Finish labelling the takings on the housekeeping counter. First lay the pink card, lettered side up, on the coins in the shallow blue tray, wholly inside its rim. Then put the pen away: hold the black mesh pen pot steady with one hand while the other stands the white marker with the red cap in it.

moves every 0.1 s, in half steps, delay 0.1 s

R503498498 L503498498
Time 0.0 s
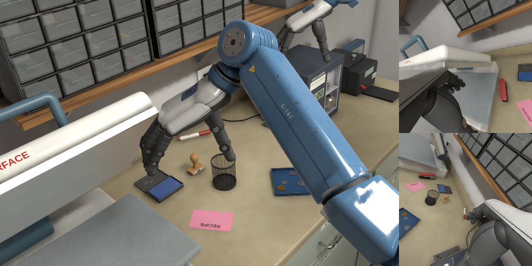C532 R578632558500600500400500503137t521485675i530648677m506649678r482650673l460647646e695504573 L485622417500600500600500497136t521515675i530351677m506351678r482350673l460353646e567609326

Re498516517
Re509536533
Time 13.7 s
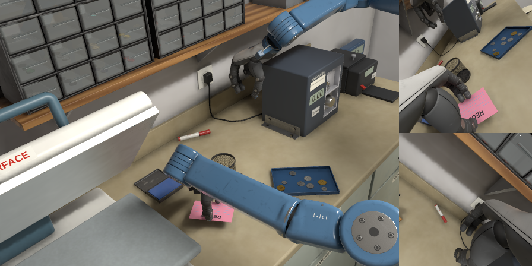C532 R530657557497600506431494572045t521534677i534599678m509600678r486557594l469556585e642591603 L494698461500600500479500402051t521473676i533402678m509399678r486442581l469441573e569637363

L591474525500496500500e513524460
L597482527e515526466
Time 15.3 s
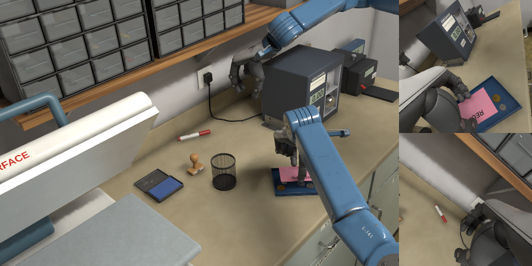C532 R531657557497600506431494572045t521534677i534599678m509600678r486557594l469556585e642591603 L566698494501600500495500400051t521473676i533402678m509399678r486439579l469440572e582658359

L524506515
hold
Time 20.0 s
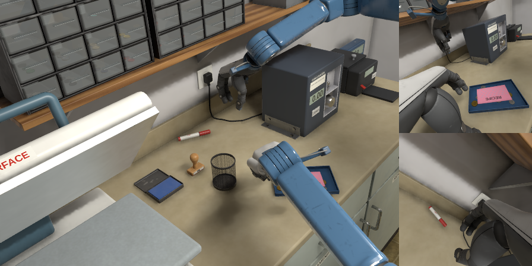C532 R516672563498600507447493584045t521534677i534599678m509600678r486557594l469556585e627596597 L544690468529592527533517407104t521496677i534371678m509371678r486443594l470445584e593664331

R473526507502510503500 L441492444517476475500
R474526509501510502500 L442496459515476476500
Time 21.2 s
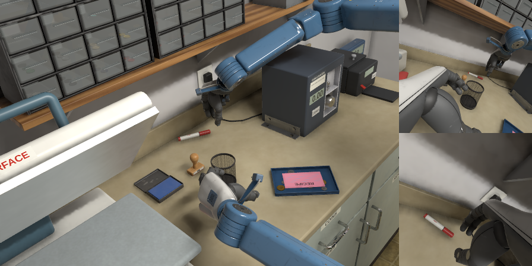C532 R498690570498600509470491595045t521534677i534599678m509600678r486557594l469556585e608605584 L508691471543551574583511445104t521496677i534371678m509371678r486443594l470445584e596672346

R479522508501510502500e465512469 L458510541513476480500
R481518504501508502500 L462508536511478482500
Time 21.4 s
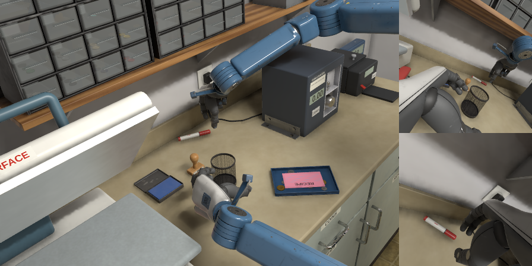C532 R495693571498600509474490596045t521534677i534599678m509600678r486557594l469556585e605606581 L502691476540543581588506453104t521496677i534371678m509371678r486443594l470445584e596673352

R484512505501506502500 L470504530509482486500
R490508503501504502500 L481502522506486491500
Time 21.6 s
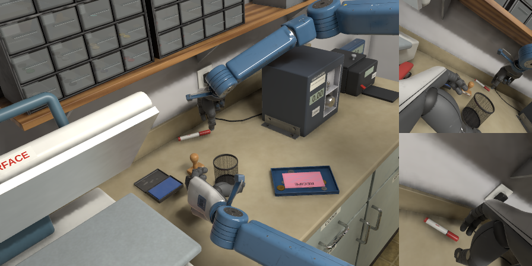C532 R493696572498600510477490597045t521534677i534599678m509600678r486557594l469556585e603607579 L498692480537537585591502459104t521496677i534371678m509371678r486443594l470445584e596673356

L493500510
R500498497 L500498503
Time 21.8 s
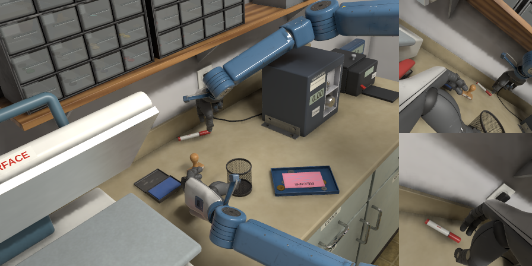C532 R492697573498600510478490597045t521534677i534599678m509600678r486557594l469556585e602607579 L496693482535534587593500463104t521496677i534371678m509371678r486443594l470445584e596674358

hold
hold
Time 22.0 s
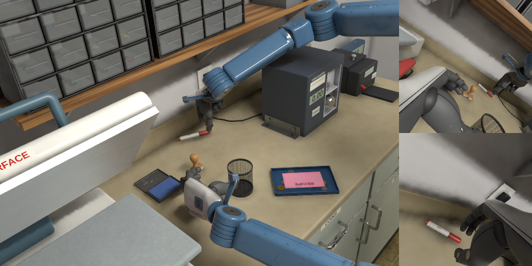C532 R491697573498599510478490597045t521534677i534599678m509600678r486557594l469556585e602608578 L496693482535534587593500463104t521496677i534371678m509371678r486443594l470445584e596674358

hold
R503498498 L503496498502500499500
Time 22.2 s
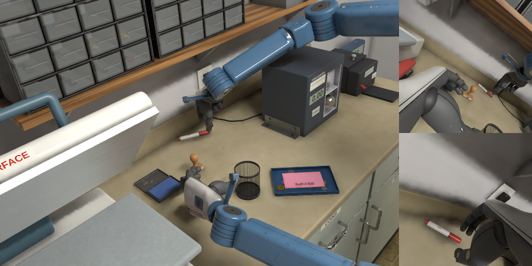C532 R491697573498599510478490597045t521534677i534599678m509600678r486557594l469556585e602608578 L496693482534535587593500463104t521496677i534371678m509371678r486443594l470445584e596674358

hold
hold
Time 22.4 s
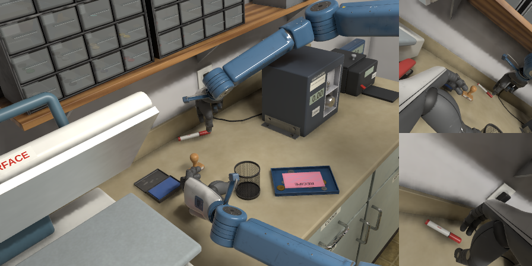C532 R492697573498599510478490597045t521534677i534599678m509600678r486557594l469556585e602608578 L496693482535534587593500463104t521496677i534371678m509371678r486443594l470445584e596674358

hold
R492514513497500500500 L512498476498506501500
R482534526493500498500 L524498455497512502500
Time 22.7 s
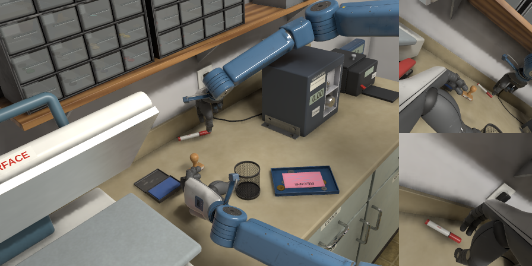C532 R491697573498599510478490597045t521534677i534599678m509600678r486557594l469556585e602608578 L496692482535534587593500463104t521496677i534371678m509371678r486443594l470445584e597674357

R483548528493500498500 L538498444497516502500e500498460
R488546517496500501500 L553496451498520501500e505498459
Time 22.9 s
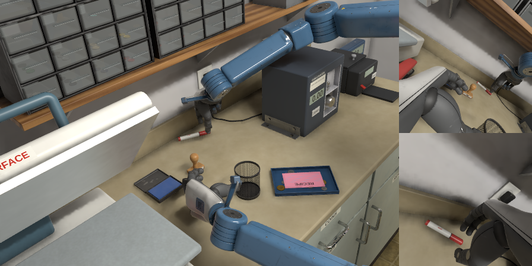C532 R489702576500600507477493597045t521534677i534599678m509600678r486557594l469556585e601611576 L499693477539536585591500459104t521496677i534371678m509371678r486443594l470445584e597674351

R497538510 L559496466498518501500
R501526502 L556496481498516501500
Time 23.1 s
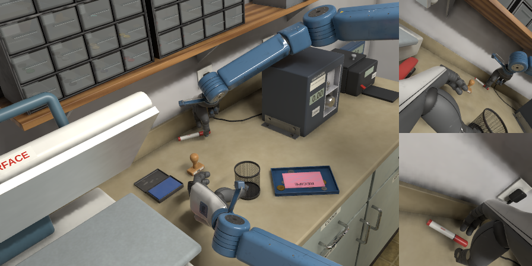C532 R488708578500600505478495597045t521534677i534599678m509600678r486557594l469556585e600613575 L505693472544537582588500453104t521496677i534371678m509371678r486443594l470445584e599675347

R504512499 L536496491
hold
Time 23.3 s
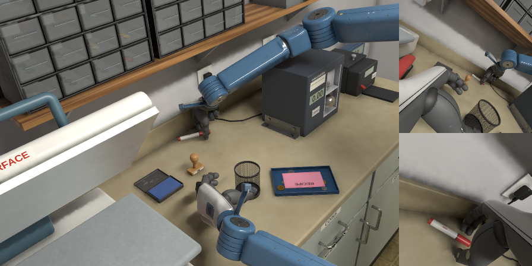C532 R488709578499600505478495597044t521534677i534599678m509600678r486557594l469556585e600614575 L511692471547537580586500449104t521496677i534371678m509371678r486443594l470445584e600675345

R502504499500500500500
R502504499
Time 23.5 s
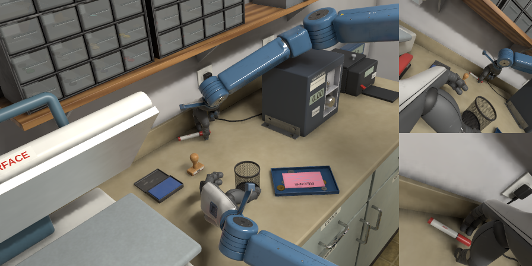C532 R488709578499600505478495597044t522535676i534599678m509600678r486557594l469556585e600614575 L511692471548537580586500448104t521496677i534371678m509371678r486443594l470445584e600675345

Rt500499500 L502498499500502500500
R504504499
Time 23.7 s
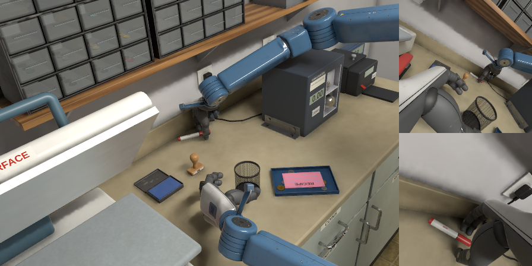C532 R488710578499600504478496597044t521535676i534599678m509600678r486557594l469556585e600614575 L511692471548537579585500448104t521496677i534371678m509371678r486443594l470445584e600675345

Rt501501500m500498500 L504498499
R504500499t501505500i500496500m500495500 L509502508
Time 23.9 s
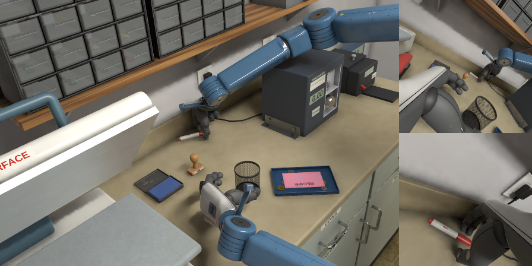C532 R488710578499600504477496597044t521535676i534599678m509600678r486557594l469556585e600614575 L511692471549537579585500448104t521496677i534371678m509371678r486443594l470445584e600675345

R504498499t500508500i500493500m500492500 L514508519
R503496500t500511500i500490500m500490500 L521512532
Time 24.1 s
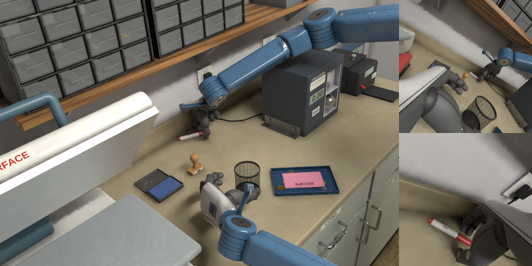C532 R488710578499600504477496597040t521536676i534597678m509596678r486557594l469556585e600614575 L512693472549537579585500448104t521496677i534371678m509371678r486443594l470445584e600676347

Rt500510500i500489500m500489500 L526514535
Rt500510500i500489500m500489500 L529516539
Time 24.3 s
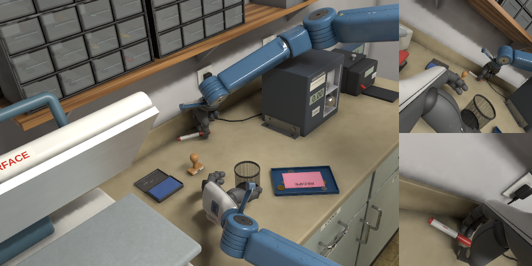C532 R488710578499600505478495597026t521543676i534591678m509590678r486557594l469556585e600614575 L514695476549537579585500447104t521496677i534371678m509371678r486443594l470445584e601677349

Rt500508500i500494500m500495500 L527518537
Rt500498500i500499500m499500500 L525514534
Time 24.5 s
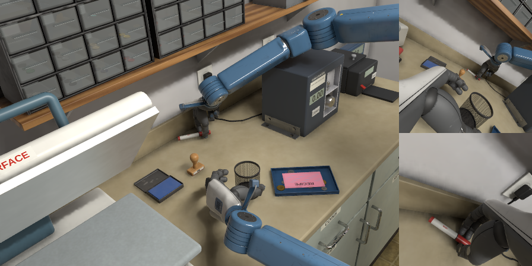C532 R488709578499600505478495597016t521547677i534585678m509584678r486557594l469556585e600613575 L517697480549537579585500447104t521496677i534371678m509371678r486443594l470445584e602678351

Rt500503498i499499499m499498498r500500499l501500499 L520510527
Rt501508497i499497499m499495498r500500496l501500496 L514506519
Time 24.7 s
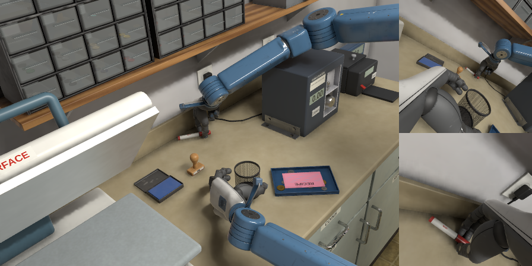C532 R488709578499600505478495597018t521546677i534585678m509585678r486557594l469556585e600614575 L519699484549537579585500447104t521496677i534371678m509371678r486443594l470445584e603679353

Rt501513496i499495498m500494497 L511506512
Rr500500496l501501496 L508502504
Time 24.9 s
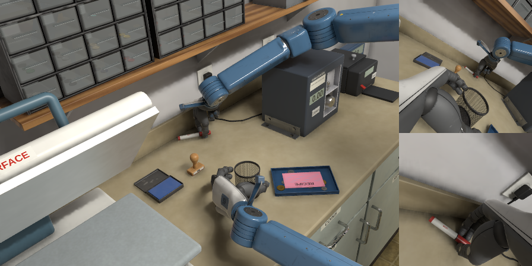C532 R488710578499600505478495597016t521548676i533585678m508583678r486557592l470556582e600614575 L520700486549537579585500448104t521496677i534371678m509371678r486443594l470445584e604680353

Ri499495498m500494498r500500496l501501496
Rr500500496 L502496499
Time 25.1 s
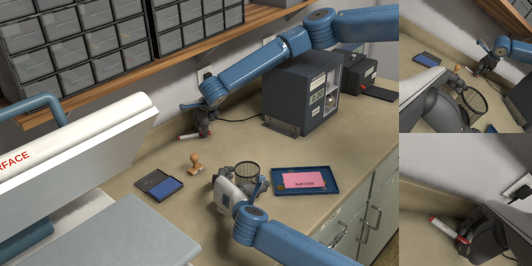C532 R488710578499600505478495597015t522548676i533584677m509583677r486557589l470556580e600614575 L521700486549537579585500448104t521496677i534371678m509371678r486443594l470445584e604680353

Rr500501496l500501497
Rr500501496l500501497
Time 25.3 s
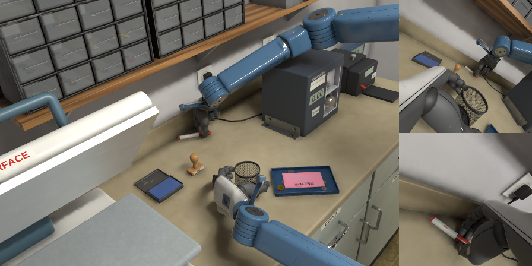C532 R488710578499600505478495597014t522548676i533584677m509583678r486557587l470557578e600614575 L520700486549537579585500448104t521496677i534371678m509371678r486443594l470445584e604680354

hold
R504494495r499501496l500501497 Lt500498500i500503500m500502500
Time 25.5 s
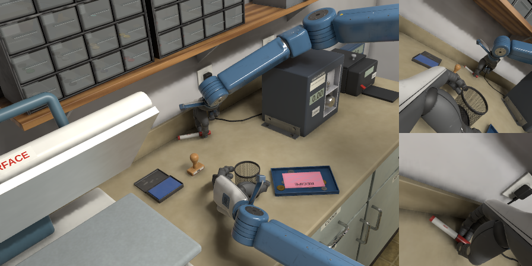C532 R488710578499600505478495597014t522548676i533584677m509583678r486558584l470558576e600614575 L520700487549537579585500448104t521496677i534371678m509371678r486443594l470445584e604680354

R510482490 Lt500494500i500506500m500505500
R515466484e501484504 Lt500491500i500509500m500509500
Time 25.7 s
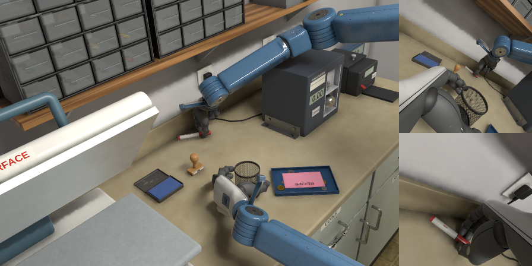C532 R488709578499600505478495597014t522548676i533584677m509583678r486558582l470558574e601613576 L520700487549537579585500448102t521495677i533373678m509372678r486443594l470445584e604680354

R522446479506496501500r500502498l500501498 Lt500489500i500510500m500510500
R524436472508490501500 Lt500489500i500511500m500511500
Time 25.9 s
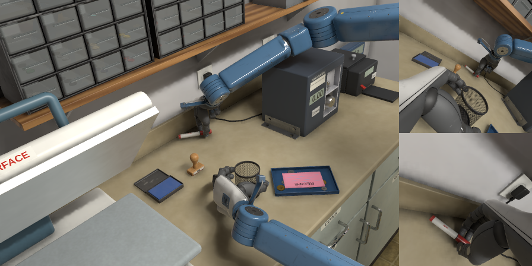C532 R490705576499600506477494597014t522548676i533584677m509583678r486559581l469559573e602610578 L520700487549537579585500448090t521489677i533379678m509377678r486443594l470445584e604680354

R525440474516482501500 Lt500489500i500511500m500511500
R519450478520474500500 Lt500491500i500505500m500505500
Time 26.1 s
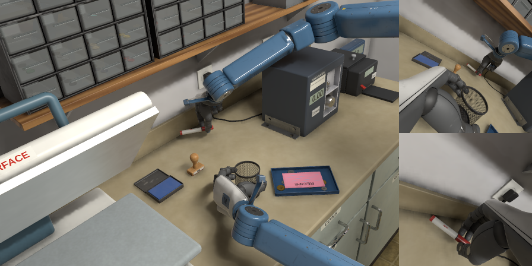C532 R492699573497599510473490596014t522548676i533584677m509583678r486560580l469560572e605608581 L520700486549537579585500448077t521483677i533385678m509384678r486443594l470445584e604680354

R516458481523472501500 Lt500499500i500499500m500500499
R514460482524472502500 Lt501494499i500501500m500501499r500500498l500500498
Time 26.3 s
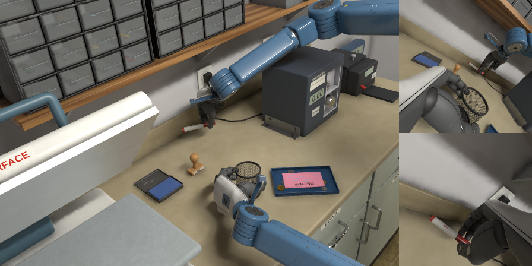C532 R494694572496598518463482591014t522548676i533584677m509583678r486560580l469560572e607606583 L521700486549537579585500448075t521483677i534387678m509385678r486443594l470445584e604680354

R515460484524472502500e511484512 Lt501489499i500504500m500505499r500500496l501500496
R514460485524472502500t500510498r499501499e511480512 Lt501488499i499506499r500500496
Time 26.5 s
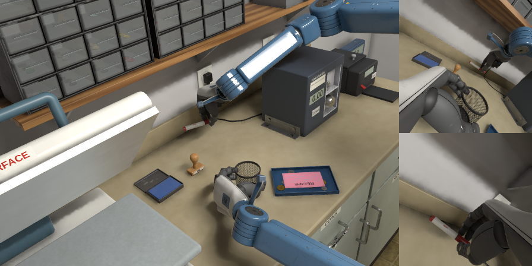C532 R495690571492596526454473585014t522548676i533584677m509583678r486560580l469560572e609604585 L520700487549537579585500448076t521482676i534386678m509384677r486443593l470445583e604680354

R516462485524472502500 Lt500487499i499508499m500508499r500500496l501499496
R516462485524472502500 Lr500500496l501499496
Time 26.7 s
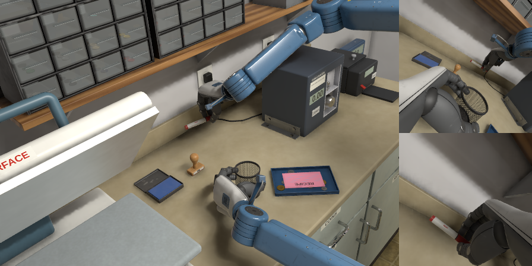C532 R496686570488593534446466577015t521548676i533584677m509583678r486561579l469560572e611602586 L520700487549537579585500448074t521482676i533387678m509385678r486443590l470445581e604680354

R516464485524472502500 Li500507500r500500496
R515464486524472502500 Lr500499496l500499497
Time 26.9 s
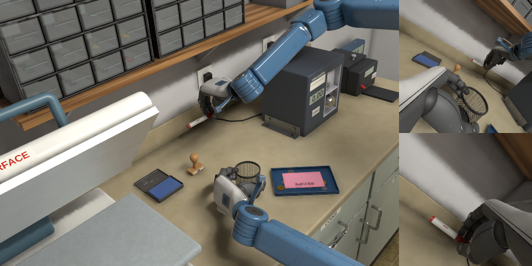C532 R497682569484590541439459568015t521548677i533584677m509583678r485561579l469560572e613600588 L520700487549537579585500448074t521482676i533387678m509386678r486443587l471444578e604680354

R515462486524472502500 Lr500499496l500499497
R516462488522472503500
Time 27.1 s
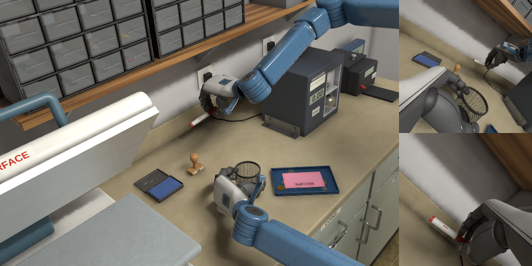C532 R498678568479586547433453557015t521548677i533584677m509583678r485561579l469560572e616599590 L520700487549537579585500448074t521482676i534388678m509386678r486443585l470443576e604680354

R516464485522470503500e525486517 Lr499499496l500499497
R518466484524472502500e525486517
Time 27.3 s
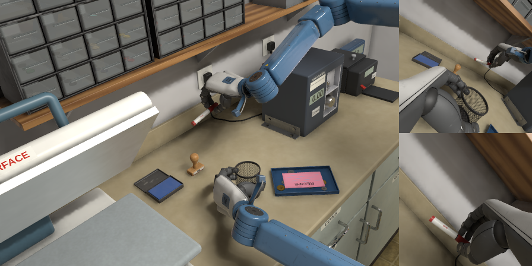C532 R500674567473582551428448545014t521548677i533584677m509583678r485561579l469560572e619598593 L520700486549537579585500448074t521482676i534388678m509386678r487442583l470443575e604680354

R517466480524472502500e522490513
R517470475524472502500e522492513 Lr500498499l500499499
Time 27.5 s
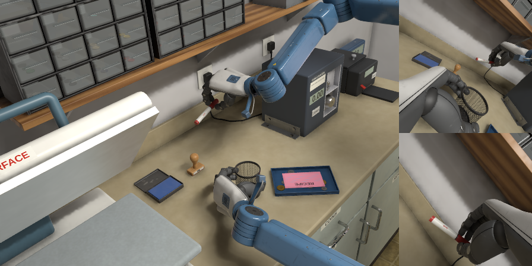C532 R501670565467576555424444532014t521548677i533584677m509583678r485561579l469560572e622596594 L520700487549537579585500448074t521482676i534388678m509386678r486442581l469442573e604680354

R517472470524472502500e517492510
R520476463524472499500 L503498498
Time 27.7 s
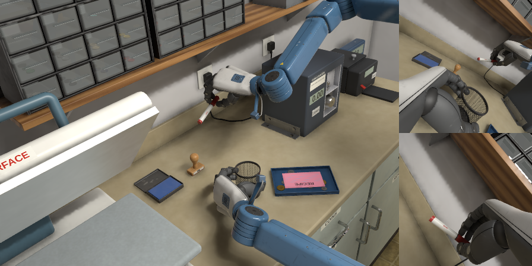C532 R502667563460571558422441519014t521548677i533584677m509583678r485561579l469560572e625595596 L520700487549537579585500448074t521482676i534388678m509386678r486441580l469441573e604680354

R519478456524472499500 Lt501487499r499498499
R517482450524472499500t499511496i500496499
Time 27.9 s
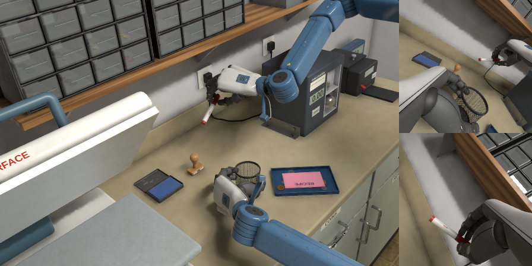C532 R504664559454565560420440505014t521548677i533584677m509583678r485561579l469560572e627595597 L521700487549537579585500448074t521482676i534388678m509386678r486440580l469441572e604680354

R518486444523472498500
R519488438523472498500
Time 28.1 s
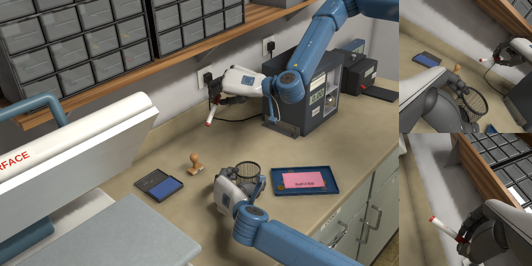C532 R505662553448560561420440491014t521548676i534584677m509583678r485561579l469560572e628595597 L521700486549537579585500448074t521482676i534388678m509386678r485439580l469441572e604680354

R522490432525474497500e488494494
R520494426525474497500
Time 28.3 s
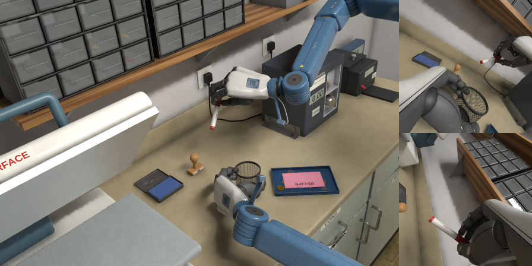C532 R507661547443555561421443478014t521548676i534584677m509583678r485561579l469560572e628594597 L521700486549537579585500448074t521482676i534388678m509386678r485439580l469441572e604680354

R519494421525474497500
R520498423525474494500
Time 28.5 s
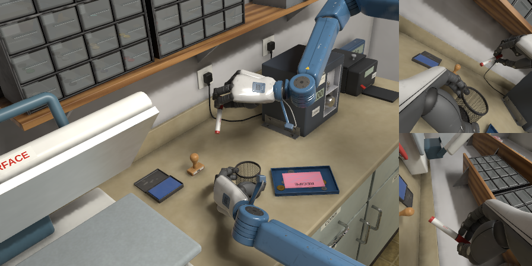C532 R509660539438550560423447465014t520548676i534584677m509583678r485561579l469560572e626594596 L521700486549537579585500448074t522482676i534388678m509386678r485439580l469441572e604680354

R520496423525474494500e477492489
R520494423525472497500e477488489
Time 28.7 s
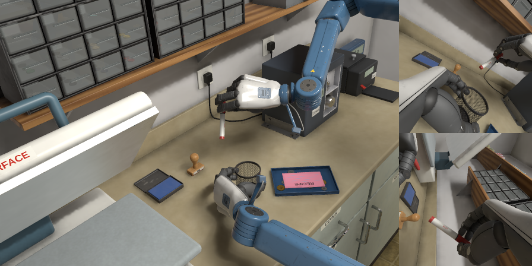C532 R510660530433545559426452453014t520548676i534584677m509583678r485561579l469560572e624593595 L521700486549537579585500448074t522482676i534388678m509386678r485439580l469441572e604680354

R520492423525472497500e475488486
R521494425525474494500t501510497m500493497e479494488
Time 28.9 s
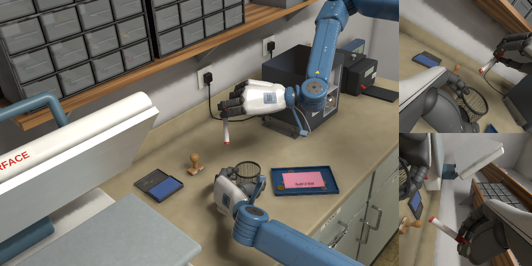C532 R512659522428540556431458441014t520548676i534584677m509583678r485561579l469560572e621592594 L521700486549537579585500448074t522482676i534388678m509386678r485439580l469441572e604680354

R520494423525474494500e486510491
R520494426524474495500e486508491
